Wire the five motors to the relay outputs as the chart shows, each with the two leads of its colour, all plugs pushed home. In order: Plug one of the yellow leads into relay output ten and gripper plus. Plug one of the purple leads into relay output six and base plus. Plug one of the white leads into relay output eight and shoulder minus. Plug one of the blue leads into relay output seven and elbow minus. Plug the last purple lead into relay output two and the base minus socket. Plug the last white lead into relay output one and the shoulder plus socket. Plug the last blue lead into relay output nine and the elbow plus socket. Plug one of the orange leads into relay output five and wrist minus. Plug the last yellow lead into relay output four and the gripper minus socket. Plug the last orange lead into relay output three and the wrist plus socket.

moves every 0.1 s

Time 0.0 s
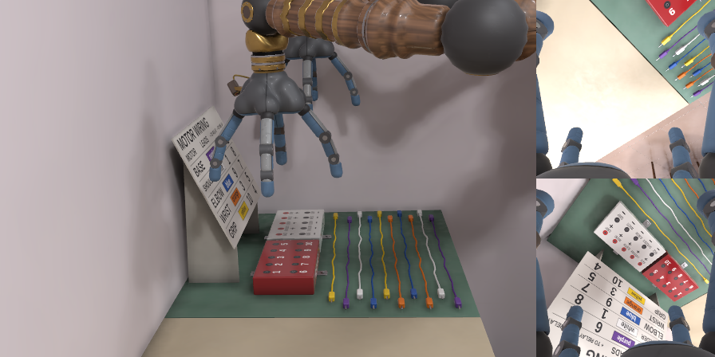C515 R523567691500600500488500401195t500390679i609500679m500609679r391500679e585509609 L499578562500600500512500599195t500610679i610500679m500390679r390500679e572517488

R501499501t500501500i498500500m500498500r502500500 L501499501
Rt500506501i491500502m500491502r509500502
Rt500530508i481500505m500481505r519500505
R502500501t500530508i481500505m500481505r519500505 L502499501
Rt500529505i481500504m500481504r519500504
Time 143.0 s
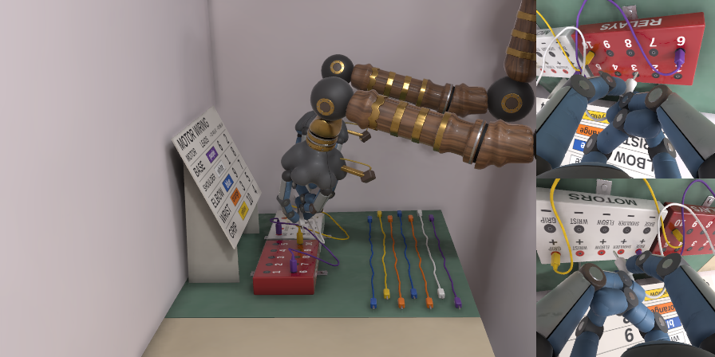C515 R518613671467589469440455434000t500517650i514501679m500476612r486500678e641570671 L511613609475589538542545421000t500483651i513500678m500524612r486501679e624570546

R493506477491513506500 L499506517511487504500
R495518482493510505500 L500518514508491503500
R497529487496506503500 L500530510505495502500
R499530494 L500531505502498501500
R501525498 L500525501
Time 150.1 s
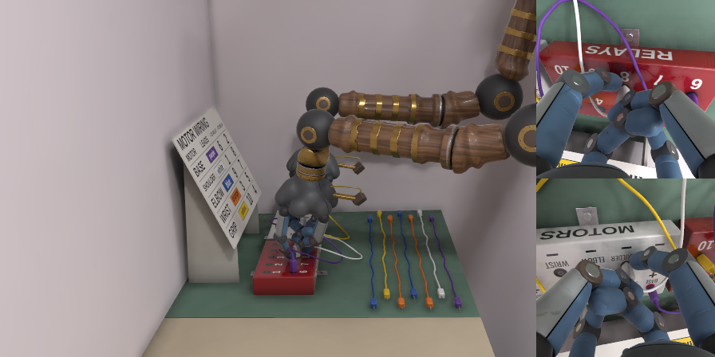C515 R515635665480597484424474441000t500514649i520500679m500475613r480500679e633568670 L509635614483596521559526424000t500486648i520500679m500525613r480500679e612566550

R504508500t500490506 L503507498t500510508
R504507501t500491509 L503507497t500509511
Rt500492512i500499500 Lt500507514
R503506500t500494515i500498500r500499501 L502506499t500504514i501502501r501501501
R502506499t500498513i500497500r499498501 Lt500500511i501504501
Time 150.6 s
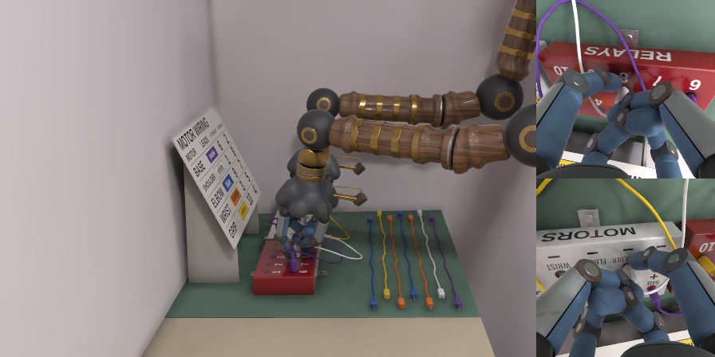C515 R515635665480597484424474441000t500515648i520500679m500474613r480500679e633568670 L509635614483596521559526424000t500484649i520500679m500526613r480500679e613566550

R501505498t500499511r500499500 L501506501t500501511
R500496498t500497512i500500501 L500497501t500504513r500500499
R501484498t500493515i500501500 L500485501t500509516i500500499
R504475498t500493512 L503476500t500509513i500498500
R508471498t500496505 L508470499t500505505i500498500
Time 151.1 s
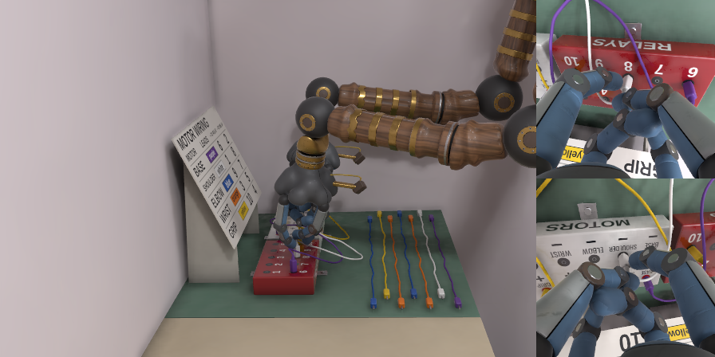C515 R516628665480597484424475441000t500509665i520499679m500475613r480499679e634568670 L510628614484597520560526424000t500492666i520501679m500525613r481500678e613567550

R511473498i500501500 L512473498
R513480498 L512480497t500498498
R508490499t500502498 L508490498t500497497
R503497499t500504495 L503497499t500496495
hold
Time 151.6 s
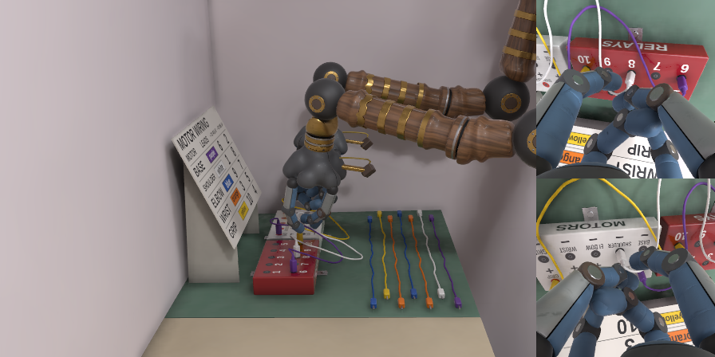C515 R520620664480597484424475441000t500509663i520500679m500475613r480499679e637569669 L514621614484597520559526424000t500491663i520501679m500525612r481500678e616567550

Rt500504496 Lt500496496
R501500500500499500500t500503497 L501500499500501500500t500497497
R507498504502494499500 L505498493498506499500t500497497
R513497509504488498500 L510497487496512499500
R515497511504485498500 L512496483495516499500
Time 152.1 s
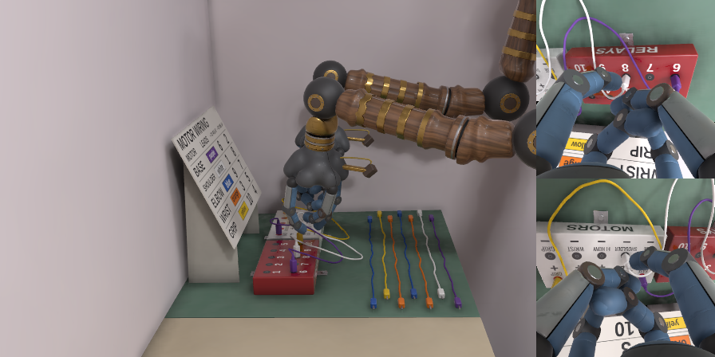C515 R522620666483597485429478433000t500511660i520500679m500475613r480499679e637569669 L515620611487597519552523418000t500489660i520501679m500525612r481500678e616568549

R515496512504484497500t500501499 L512497483494517498500
R516496512505483497500 L511497483494516498500t500499500
R516497512505483497500t500501500 L510497483494516498500
R516498511505484496500 L511497483495516498500t500500501
R515497512506484497500t500500501 L512497483495516499500
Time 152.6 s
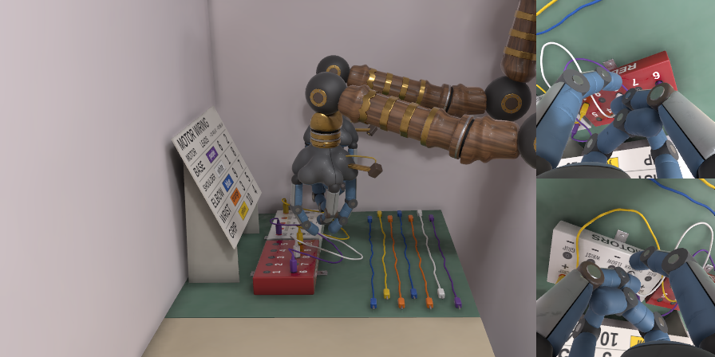C515 R531619674492599490453487412000t500511661i520500679m500475613r480499679e638569670 L522619601495599512524513404000t500489661i520501679m500525613r481500678e618568547

R515497512506484497500t500500501 L512498483494516499500t500500501
R516498511505484497500t500499502 L512499483494516498500t500500501
R518502513504486497500t500501500 L513502481495514498500t500499500
R521507516504488497500t500503496 L515507477495512499500t500497496
R525514519503492498500 L519515472496509499500
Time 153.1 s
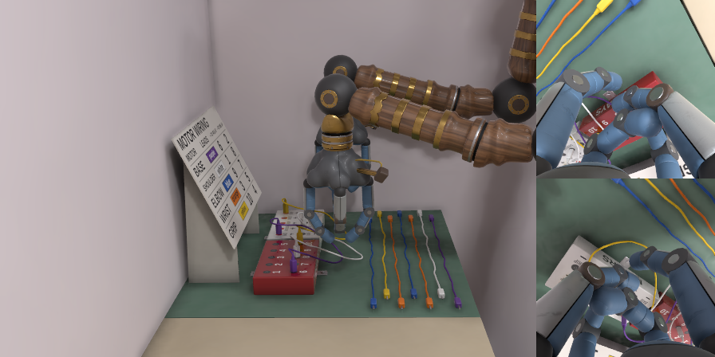C515 R540620682498600497480497402000t500509663i520500679m500475613r480499679e643570669 L529620591499600503496503400000t500491663i520501679m500525612r481500678e623570546

R529521523502495499500t500503496 L522522468498505499500t500497496
R531526524501496499500t500502497 L523526467499503500500
R531526524502497499500t500502498 L522525467498503500500t500498498
R526522520502498500500 L518521473498503500500
R519516514501498500500 L513516480499502500500
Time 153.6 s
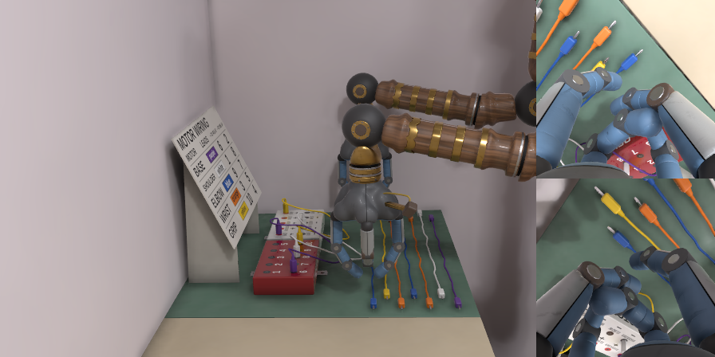C515 R557634696500600499488499401000t500512659i520500679m500475613r480499679e654572663 L542633573500600501487501401000t500488659i520501679m500525613r481500678e641572545

R510509507t500501500 L508509489t500499500
L503503496
R501500500
Rt500500501 Lt500500501
Rt500501499 L501500500t500499499
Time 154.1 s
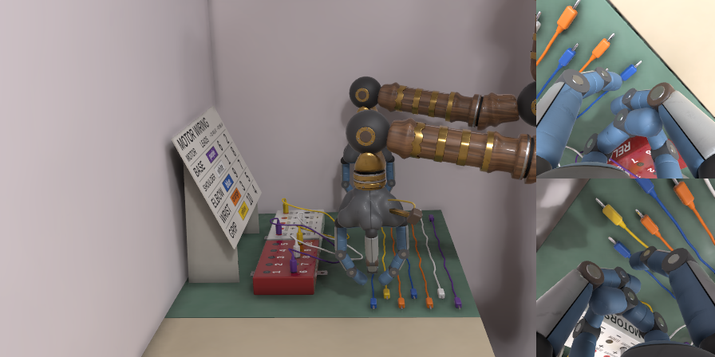C515 R558635697500600500489500401000t500511660i520500679m500475613r480499679e656572663 L543635571500600500487500401000t500489660i520501679m500525613r481500678e643572545

R502509500t500501499 L501510499t500499500
R502521501501501500500t500501500 L500522499500501500500t500499500
R501523501t500501499 L500523499t500499499
R500517500 L500516500t500499498
R501510500t500501498 L501510500
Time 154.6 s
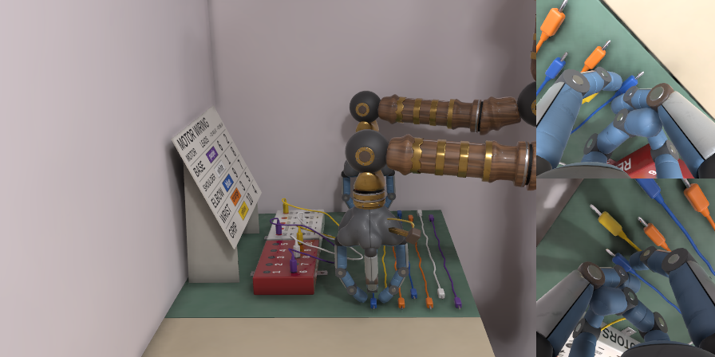C515 R558645698500600501488501401000t500511660i520500679m500475613r480499679e656572663 L542645571501600500486500401000t500490661i520501679m500525613r481500678e643572545

R501505500t500501498 L501505500t500499498
Rt500502498 Lt500498498
Rt500502497 L501500499t500498497
R501499499t500502497 Lt500498497
Lt500498497
Li499499499
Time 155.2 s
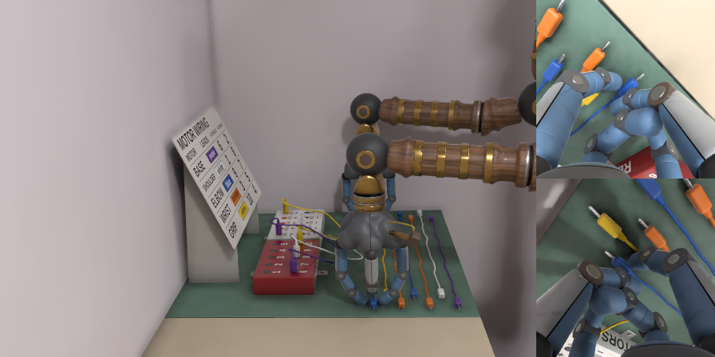C515 R558646698500600501488501401000t500512657i520500679m500475613r480499679e656572662 L542646571500600500486500401000t500488657i520500679m500525613r481500678e643572545

Lt500495495i502499499r505500500
Rt500501500 Lt500492492i495500500
Rt500501501 Lt500492492i495500499r505500499
Rt500500501 Lt500494495i495500500r507500498
Rt500500501 Lt500496497i494500498r507500497
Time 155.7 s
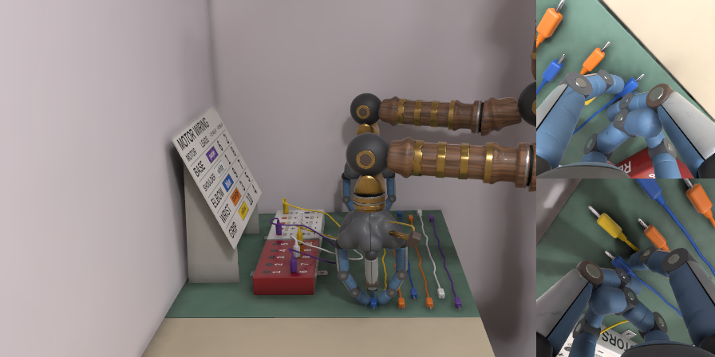C515 R558646698500600501488501401000t500512658i520500679m500475613r480499679e656572662 L542646571500600500486500401000t500483653i516500679m500525612r487500678e643572545

Rt500500501 Li494500498r508499496
Lt500496496i493500497r508499496
Rt500502497 Lt500496495
Rt500502498
Rt500502498 Li493500497r507500496
Rt500502497 Lt500496495
Rt500502497
hold
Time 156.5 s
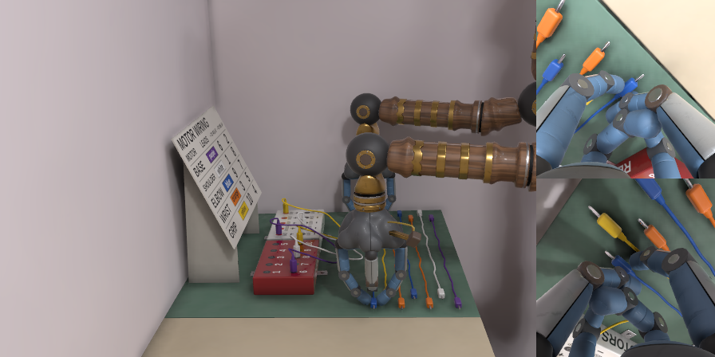C515 R558646698500600501488501401000t500512657i520500679m500475613r480499679e656572662 L542646571500600500486500401000t500483650i516500679m500524612r488500678e643572545

Rt500506494i495500500r505501500
Rt500508492i495500499r505501499
Ri494500498r506500498
Rt500505494i493500497r507500497
Rt500504496i493500498r507500498
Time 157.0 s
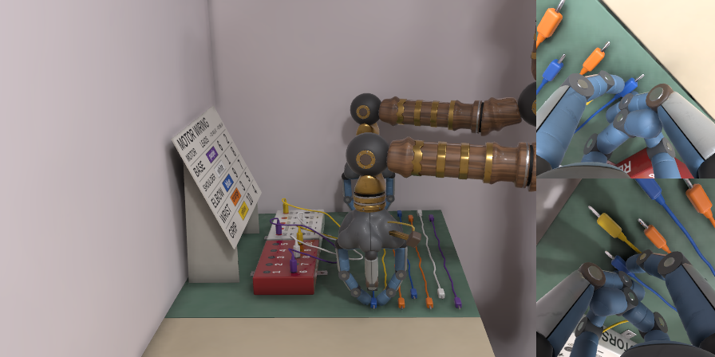C515 R558646698500600501488501401000t500517652i514500678m500476612r486500678e656572662 L542646571500600500486500401000t500483651i516500679m500525612r488500678e643572545

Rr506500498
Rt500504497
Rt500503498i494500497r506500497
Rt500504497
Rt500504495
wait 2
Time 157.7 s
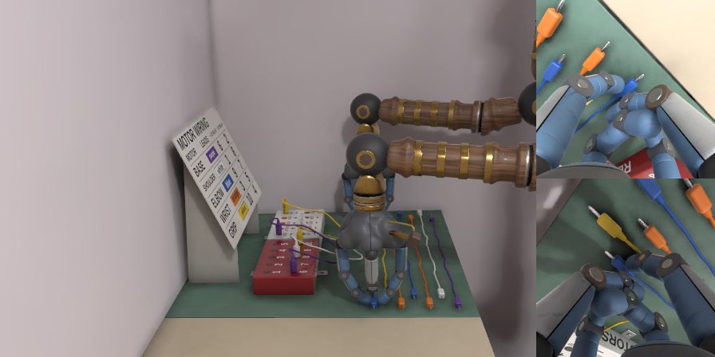C515 R558646698500600501488501401000t500517651i514500679m500476612r486500679e656572662 L542646571500600500486500401000t500483650i516500679m500524612r488500678e643572545

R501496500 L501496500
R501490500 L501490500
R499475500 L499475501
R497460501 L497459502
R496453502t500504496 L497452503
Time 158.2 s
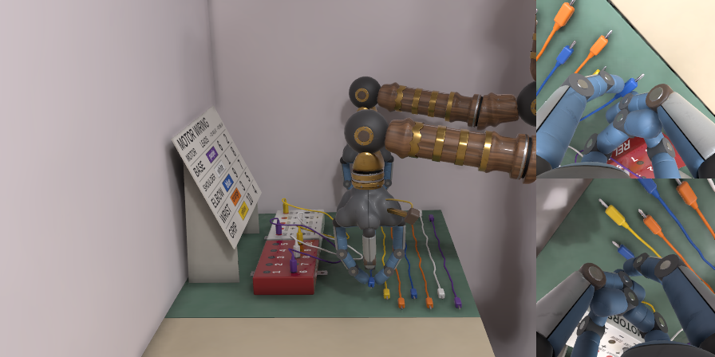C515 R557633698500600501488501401000t500517651i509500677m500476612r491500676e656572663 L541632572500600500486500401000t500483651i516500679m500525612r488500677e642572545

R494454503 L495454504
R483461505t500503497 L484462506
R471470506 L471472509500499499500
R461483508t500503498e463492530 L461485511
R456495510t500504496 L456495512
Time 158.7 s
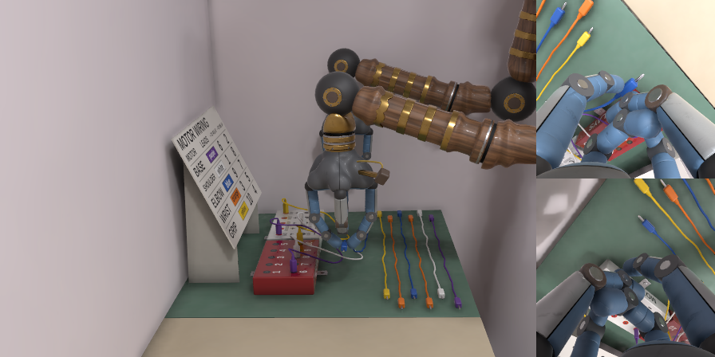C515 R542617701500600501488501401000t500517652i509500677m500476612r491500676e643570672 L527617576501600500488500401000t500483650i516500679m500524612r489500677e626570544

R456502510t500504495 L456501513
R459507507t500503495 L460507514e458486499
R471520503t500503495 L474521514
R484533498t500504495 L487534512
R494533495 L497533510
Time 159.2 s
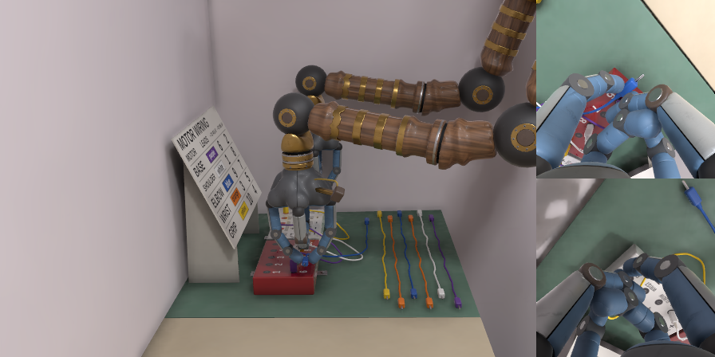C515 R526627704502600501488501401000t500517649i509500676m500476612r491500676e627564681 L511627583502600499487500401000t500483650i516500679m500524612r489500677e607564544

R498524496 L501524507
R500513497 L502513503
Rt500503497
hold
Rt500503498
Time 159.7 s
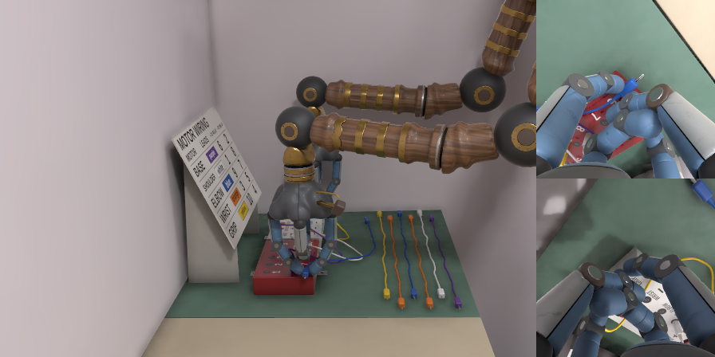C515 R525633703500600501488501401000t500517650i509500676m500475612r491500676e627565681 L511634585501600500487500401000t500483651i516500679m500524612r489500677e607564545

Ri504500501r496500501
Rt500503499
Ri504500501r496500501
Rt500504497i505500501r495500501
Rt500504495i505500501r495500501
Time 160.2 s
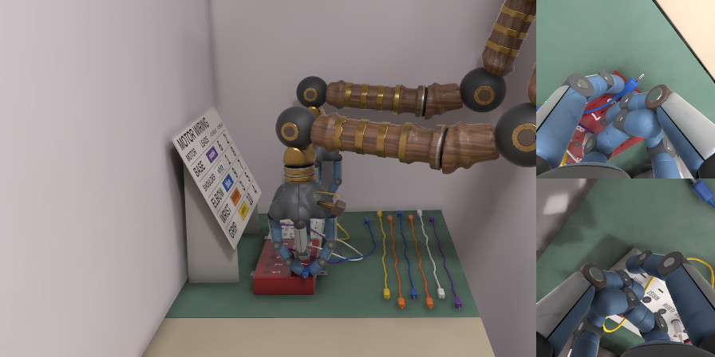C515 R525634703500600501488501401000t500516653i514500678m500476612r487500677e627565681 L511634585500600500487500401000t500483650i516500679m500524612r489500677e607565545

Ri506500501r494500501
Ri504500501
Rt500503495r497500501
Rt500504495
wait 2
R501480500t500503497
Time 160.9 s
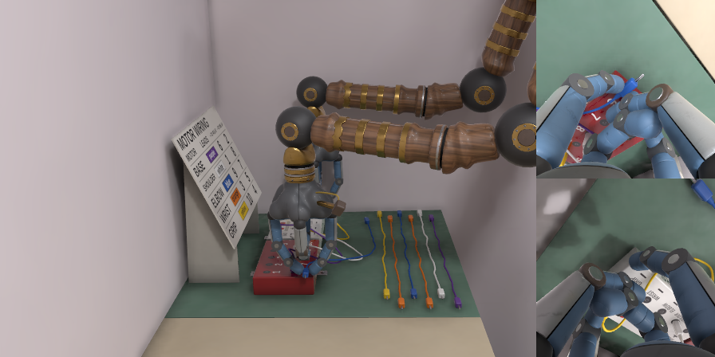C515 R525634703500600501488501401000t500518650i519500679m500476612r480500679e627565681 L511634585500600500487500401000t500483651i516500679m500525611r489500677e607565545

R503463499
R512461496500498500500t500503497
R522470493500496500500t500503498
R532484491500494500500t500503498
R538499489499493499500t500503499
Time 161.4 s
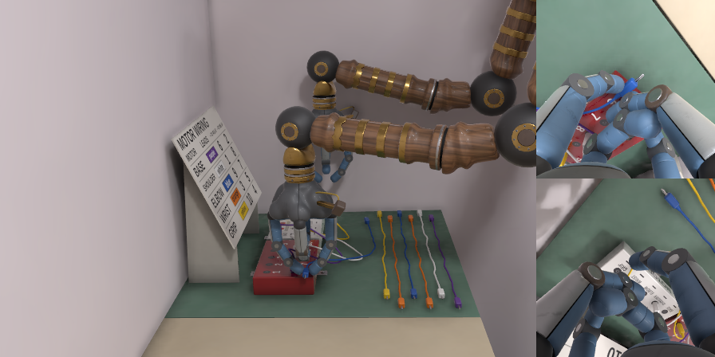C515 R533618700499600501493501400000t500517652i519500679m500475612r480500679e635567677 L511634585501600500487500401000t500483650i516500679m500524612r489500677e607565545

R538513489499495499500t500504497
R534523490500498499500t500504495
R531529491t500503496
R528529493t500503496
R522524494500499500500t500504495
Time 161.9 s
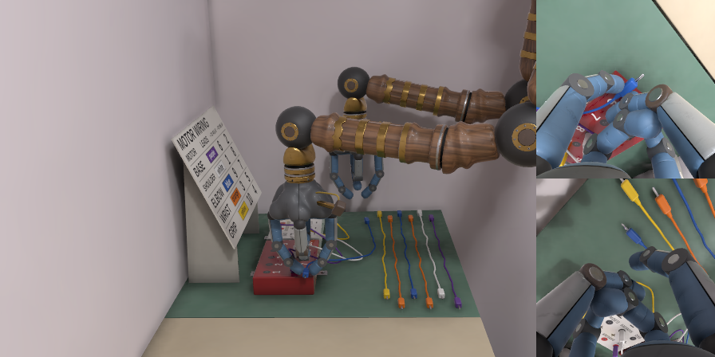C515 R552630696500600500498500400000t500517651i519500679m500476612r480500679e651572666 L511634585501600500487500401000t500482650i516500679m500524612r489500677e607564545

R516517495
R509508497
R503502498
hold
Rt500503497
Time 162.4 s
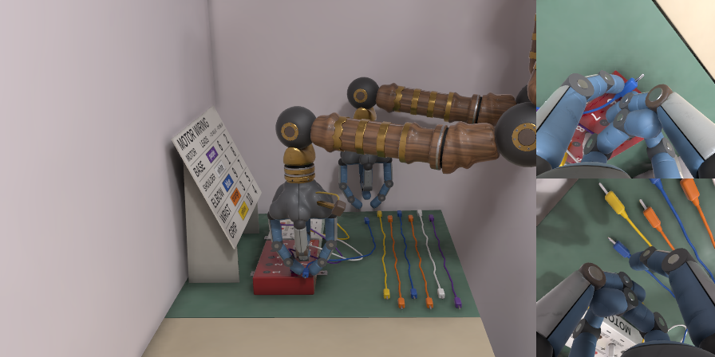C515 R556635695500600500499500400000t500518650i519500679m500476612r480500679e655572663 L511634585501600500487500401000t500483650i516500679m500524612r489500677e607564545

R501501500t500503498
R501512501
R501522502t500503498
R501521501t500503498
R501515500t500504497
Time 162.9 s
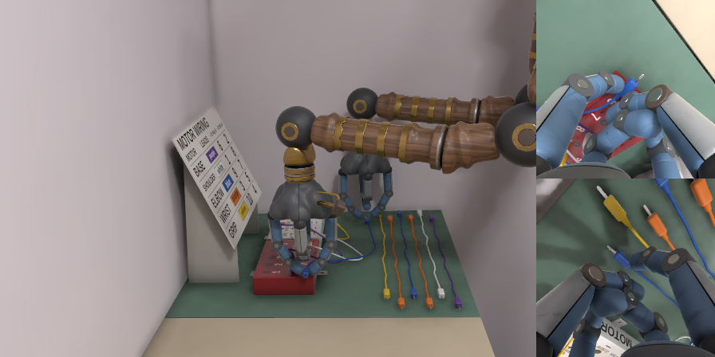C515 R556643695500600500499500400000t500517652i519500679m500476612r480500679e655572663 L511634585500600500487500401000t500483650i516500679m500524612r489500677e607564545

R501509499t500504495
R501504499t500503495
Rt500503496
Rt500504495
Rt500504495
R501500500
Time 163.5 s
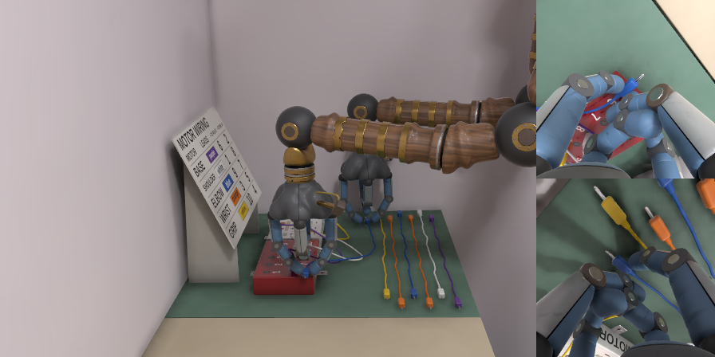C515 R556646695500600500499500400000t500518650i519500679m500476612r480500679e655572663 L511634585500600500487500401000t500483651i516500679m500525611r489500677e607564545

hold
Rt500503497
hold
Rt500503498
Rt500503498
Rt500503498
Rt500503498
Rt500504497i495500500r505500500
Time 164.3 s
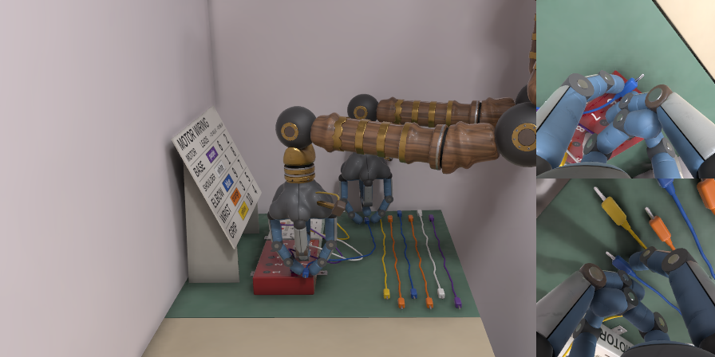C515 R556646695500600500499500400000t500517652i519500679m500476612r480500679e655572663 L511634585500600500487500401000t500482650i516500679m500524612r489500677e607564545

Rt500504495
Rt500503496i494500499r505500499
Rt500503496i492500497r507500498
Rt500504495i492500496r508500496
Ri491500495r509500496
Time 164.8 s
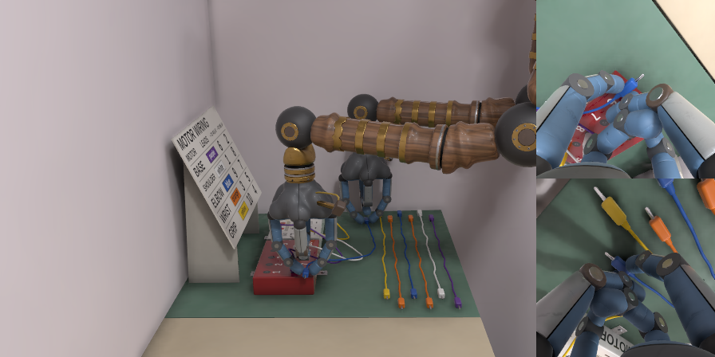C515 R556646695500600500499500400000t500517650i513500678m500476612r486500679e655572663 L511634585500600500487500401000t500483651i516500679m500525611r489500677e607564545

hold
hold
Rt500503497
hold
Rt500503498
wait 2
R501496500
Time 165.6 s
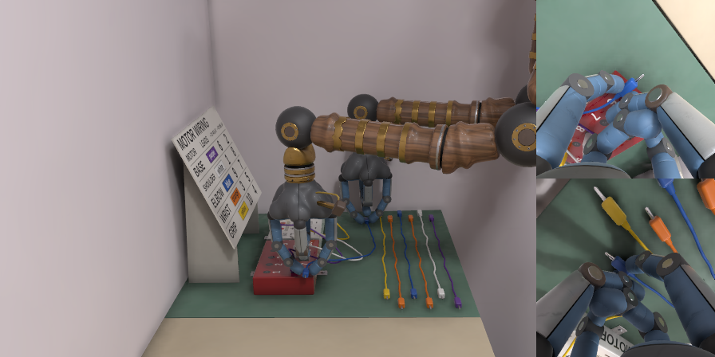C515 R556646695500600500499500400000t500517652i513500678m500476612r486500679e655572663 L511634585500600500487500401000t500482650i516500679m500524611r489500677e607564545

R501490500
R500475501500501500500
R500460501500502500500
R500453502
R498454503500502499500
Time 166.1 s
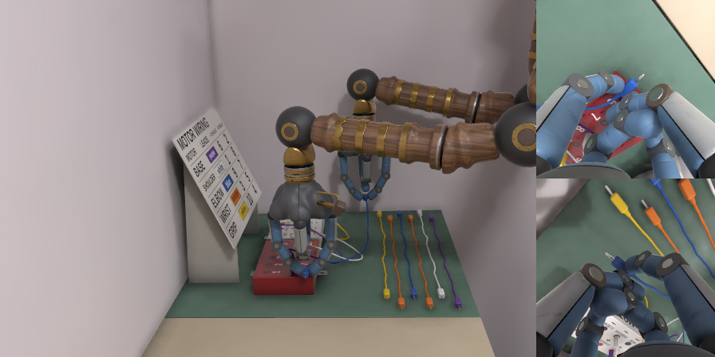C515 R555628696499600500497500400000t500517651i513500678m500476612r486500679e655572663 L511634585501600500487500401000t500483651i516500679m500525611r489500677e607564545

R487460506500503499500
R474470509500503499500
R463483511500503499500
R457495511499503500500
R456501511499503500500
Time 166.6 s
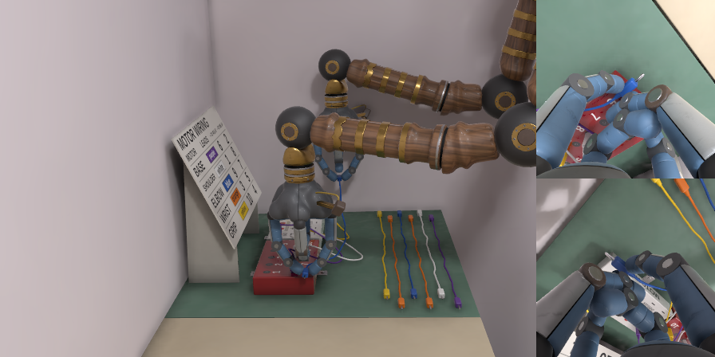C515 R537618701501600500491500400000t500517651i513500678m500476611r486500679e638569675 L511634585500600500487500401000t500483650i516500679m500524612r489500677e607564545

R460506510500503500500
R471521505500502501500
R483534500500501502500 L501499499
R493533498
R499524498
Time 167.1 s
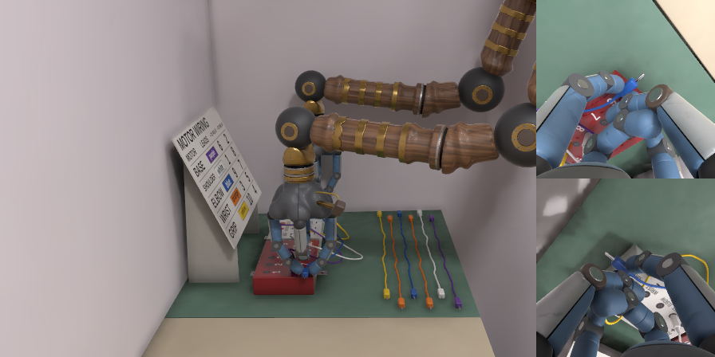C515 R525630703501600500488500401000t500517651i513500678m500476612r486500679e626564681 L511634585500600500487500401000t500482650i516500679m500524611r489500677e607565545

R501513498
hold
hold
hold
R501506499 L501505499
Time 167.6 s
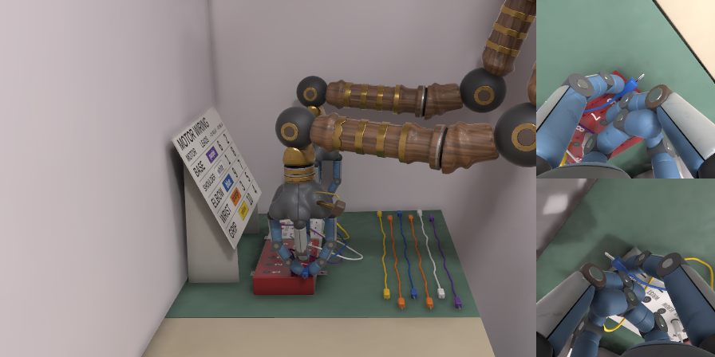C515 R525634703500600500488500401000t500517651i513500678m500476612r486500679e627565680 L511634585500600500487500401000t500483650i516500679m500524612r489500677e607564545

R501511500 L501511499
R501509500 L501510499
R502507501 L501507498
R502509502i494500497r504500498 L500506497
R503512502t500503497r503499499 L500507497
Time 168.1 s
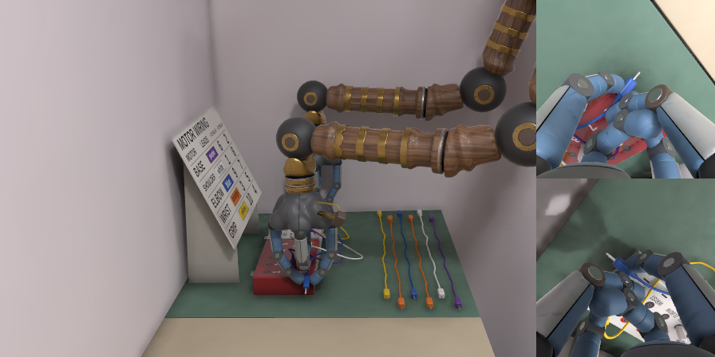C515 R524637703499600500488500401000t500517652i515501679m500475611r489503677e627564680 L511639584501600500487500401000t500483650i516500680m500524611r489500677e607564545

R504514501t500503498r503498499 L500507498
R505515501t500504497 L500505499
R506511501t500504495i492500496e499500504 L501498499
R507505500t500503496r500497502 L501491500
R506495498t500503496r500497501 L501483502
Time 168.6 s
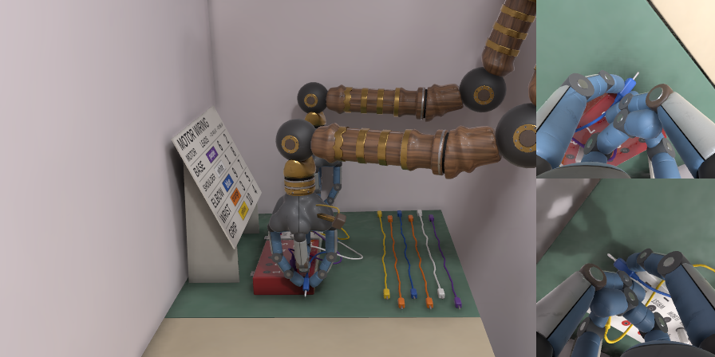C515 R525638704500600500488500401000t500517651i515499679m500476612r488502677e627565681 L510638583500600500487500401000t500483650i516500680m500525611r489500677e607565545

R503482495500501499500t500503495i494501497r504499498 L502476505500499501500
R502469490497506502500t500504495i496500498r507501496 L505469508504494502500
R503465486493511504500 L507466510509489502500
R504463484491513505500r506500497 L508464511511487502500
R503464484490514505500t500503497r505500498 L507466512511486502500
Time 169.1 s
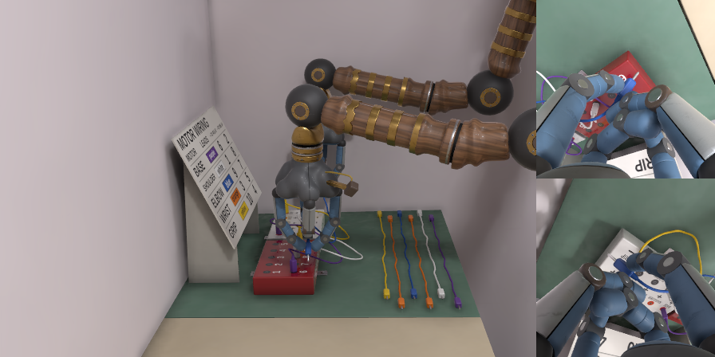C515 R526621698492599490472488405000t500518650i516499679m500476611r488503677e631566679 L513621589495599512504512401000t500483650i516500680m500524611r489500677e613567545

R500472484490514505500i496499498 L503473514511486502500
R497480483490513505500 L500481515511487502500
R495489482490513505500 L497490514511487502500
R493495481490513506500 L495495512511486502500
R492498481490513506500 L494498512511486503500
